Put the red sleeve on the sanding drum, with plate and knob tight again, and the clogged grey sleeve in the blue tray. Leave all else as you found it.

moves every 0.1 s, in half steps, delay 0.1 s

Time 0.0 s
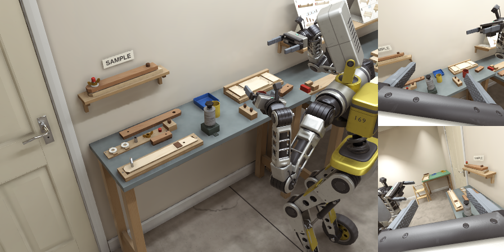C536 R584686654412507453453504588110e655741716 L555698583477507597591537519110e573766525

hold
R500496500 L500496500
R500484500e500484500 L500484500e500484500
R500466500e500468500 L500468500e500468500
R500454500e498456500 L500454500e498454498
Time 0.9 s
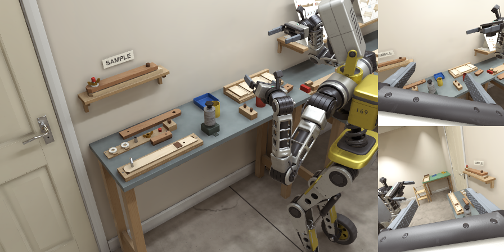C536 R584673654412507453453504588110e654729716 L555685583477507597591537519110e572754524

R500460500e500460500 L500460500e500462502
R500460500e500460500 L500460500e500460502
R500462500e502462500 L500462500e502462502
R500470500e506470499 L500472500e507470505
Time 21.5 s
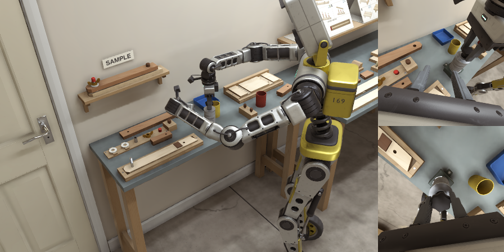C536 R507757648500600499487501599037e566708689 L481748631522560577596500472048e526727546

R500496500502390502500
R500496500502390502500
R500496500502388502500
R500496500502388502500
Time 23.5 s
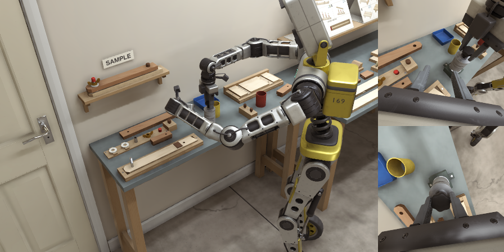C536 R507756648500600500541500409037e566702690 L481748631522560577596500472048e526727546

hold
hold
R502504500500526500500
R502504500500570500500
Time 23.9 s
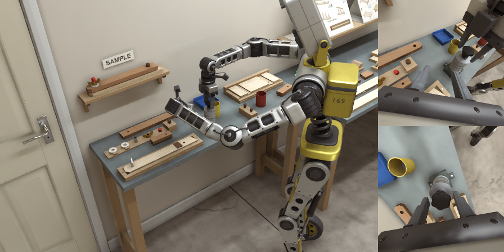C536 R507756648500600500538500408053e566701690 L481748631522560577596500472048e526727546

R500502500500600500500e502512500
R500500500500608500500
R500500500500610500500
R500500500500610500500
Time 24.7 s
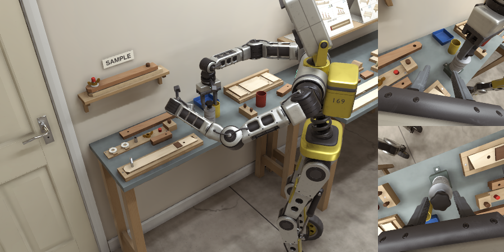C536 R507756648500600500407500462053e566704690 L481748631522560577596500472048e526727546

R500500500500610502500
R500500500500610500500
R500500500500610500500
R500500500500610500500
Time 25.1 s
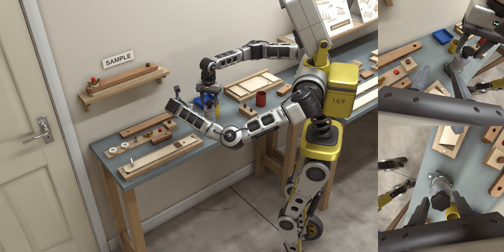C536 R507756648500600500410500543053e566705690 L481748631522560577596500472048e526727546

R500500500500610500500
R500502500500610500500e504518497
R500502500500610500500
R500500500500610502500
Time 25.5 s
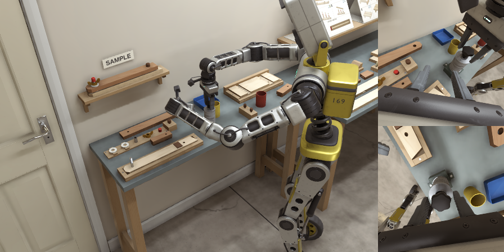C536 R507756648500600500472500596053e566708689 L481748631522560577596500472048e526727546

R500500500500610502500
R500500500500610500500
R500500500500612500500
R500500500500612500500
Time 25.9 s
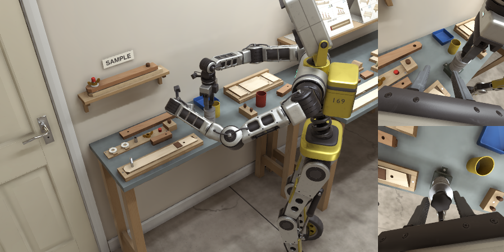C536 R507756648500600500552500585053e566710688 L481748631522560577596500472048e526727546

R502502500500610500500
R500502500500610502500
R500500500500610502500
R500500500498610500500
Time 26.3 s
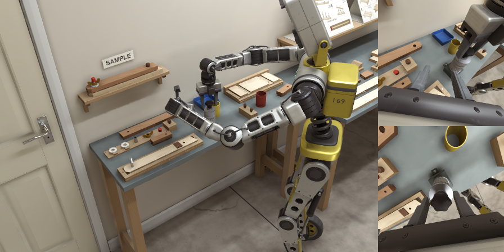C536 R507756649500600501598500517053e567712688 L481748631522560577596500472048e526727546

R500500500498602500500
R500500500500590500500
R500500498500564500500
R500502500500530500500
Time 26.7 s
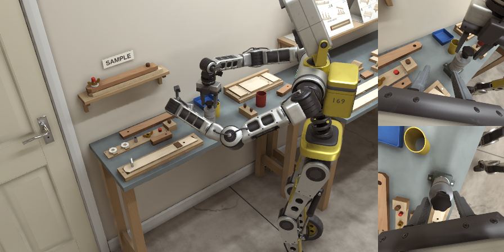C536 R507756648500600500586500448053e567714687 L481748631522560577596500472048e526727546

hold
hold
R500498500500500500460
R500498500500500500460
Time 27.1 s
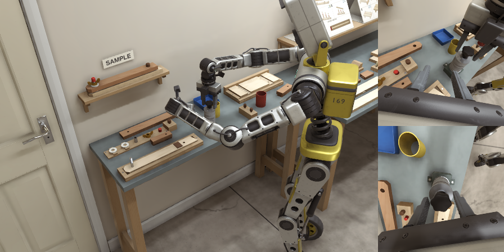C536 R507757648500600500581500442051e567715687 L481748631522560577596500472048e526727546

R500500500500500500461
hold
R500500500500480500500
R500498500500448500500
R500498500500420500500
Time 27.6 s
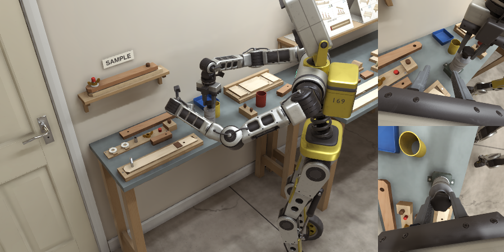C536 R507757648500600500585500447037e567715687 L481748631522560577596500472048e526727546

R500498500500402500500
R500498500502394500500
R500498500502390500500
R500498500502390500500
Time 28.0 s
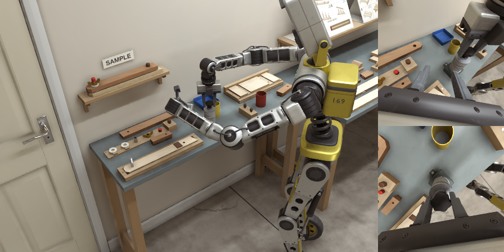C536 R507757648500600500599500513037e567712688 L481748631522560577596500472048e526727546

R500498500502390500500
R500498500502388500500e498492500
R500498500502388500500
R500498500502390500500
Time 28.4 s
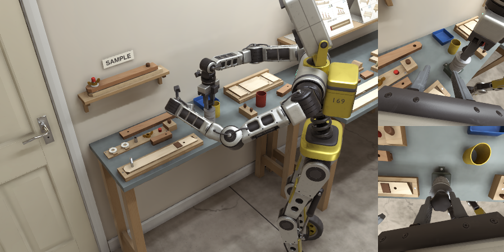C536 R507756648500600500556500583037e567710689 L481748631522560577596500472048e526727546

R500496500502390500500
R500496500502390500500
R500496500502390500500
R500496500502390502500
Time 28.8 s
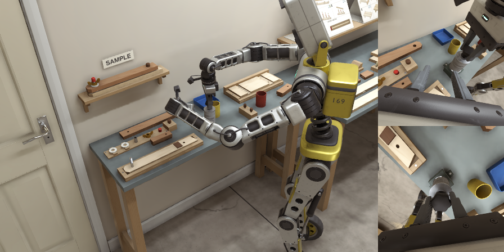C536 R507756648500600499476501597037e566708689 L481748631522560577596500472048e526727546

R500496500502390502500
R500496500502390502500
R500496500502390502500
R500496500502388502500
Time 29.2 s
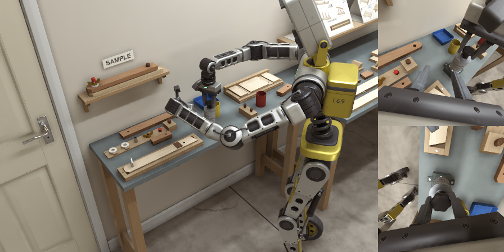C536 R507756648500600499412501548037e566706690 L481748631522560577596500472048e526727546

R500496500500388502500
R500496500500390502500
R500494500500390502500
R500494500500390502500
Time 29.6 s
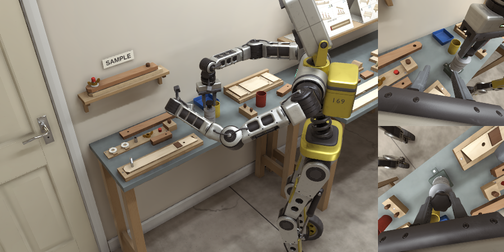C536 R507756648501600500406500466037e566704690 L481748631522560577596500472048e526727546

R500494500500390502500
R500494500500390500500
R500494500500390500500
R500494500500390500500
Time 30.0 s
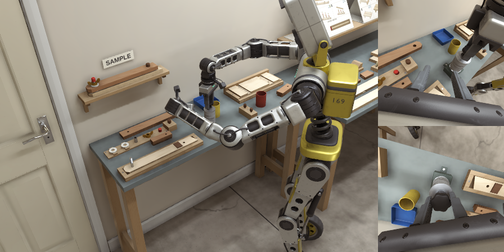C536 R507756648501600500462500408037e566703690 L481748631522560577596500472048e526727546

R500494500500390500500
R500494500500414500500
R500494500500458500500
hold
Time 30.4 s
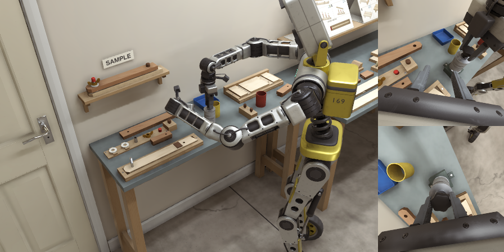C536 R507756648500600500536500407037e566702690 L481748631522560577596500472048e526727546

hold
R500494500500500500516
hold
hold
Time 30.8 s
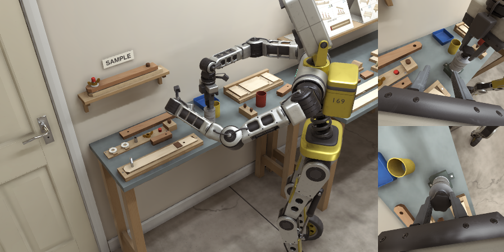C536 R507756648500600500541500409049e566701690 L481748631522560577596500472048e526727546

hold
R500502500500508500500
R502502500500546500500e502510502
R502502500500588500500
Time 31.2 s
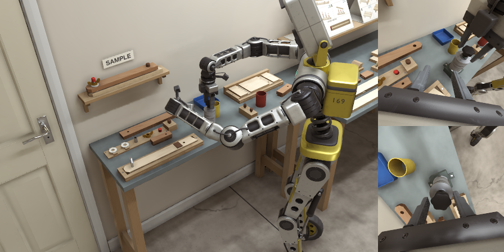C536 R507755648500600500539500408053e566701690 L481748631522560577596500472048e526727546

R500502500500606500500
R500500500500610500500
R500500500500610500500
R500500500500610500500
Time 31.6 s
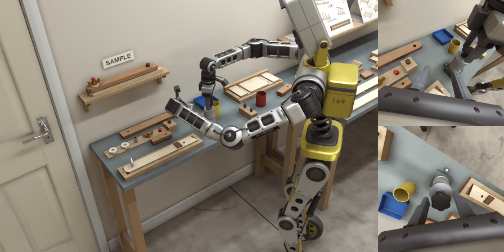C536 R507756648500600500467500406053e566703690 L481748631522560577596500472048e526727546

R500500500498610502500
R500500500498610502500
R500502500500610500500
R500502500500612500500
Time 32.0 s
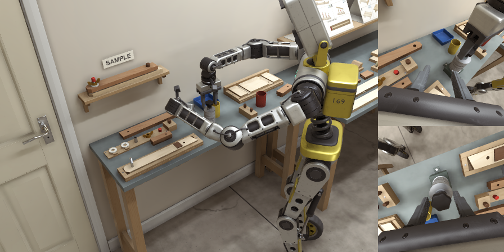C536 R507756648499600500408499461053e566704690 L481748631522560577596500472048e526727546

R500500500500610500500
R500500500500610500500e501516496
R500500500500610500500
R500502500500610500500
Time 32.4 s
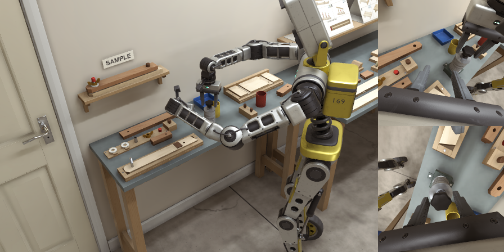C536 R507756648500600500410500543053e566706689 L481748631522560577596500472048e526727546

R500500500500610502500
R500500500500610502500
R500500500500610500500
R500502500498610500500
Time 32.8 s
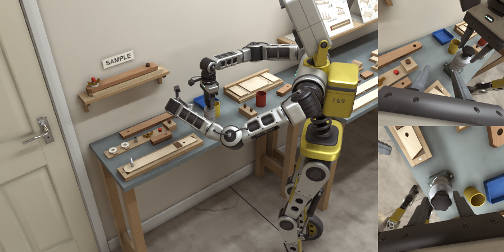C536 R507756648500600500471499596053e566708689 L481748631522560577596500472048e526727546

R500500500498610500500
R500500502500610500500
R500500500500610500500
R500500500500610500500
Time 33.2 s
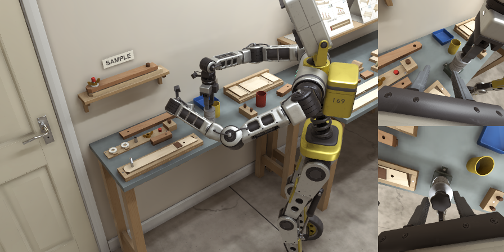C536 R507756649500600500552500585053e566710688 L481748631522560577596500472048e526727546

R500502500500610500500
R500500500500610500500
R500500498500610500500
R500500498500608500500
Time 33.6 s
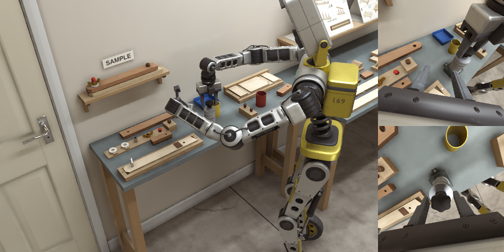C536 R507756649500600500598500518053e567712688 L481748631522560577596500472048e526727546

R500502500500598500500
R500500500500582500500
R500500500500548500500
hold
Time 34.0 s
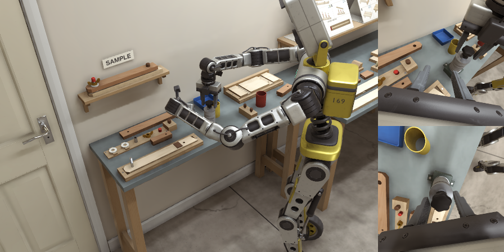C536 R507756648500600500585500448053e567714687 L481748631522560577596500472048e526727546

R500500500500502500500
R500500500500500500460
R500500500500500500460
R500500500500500500462
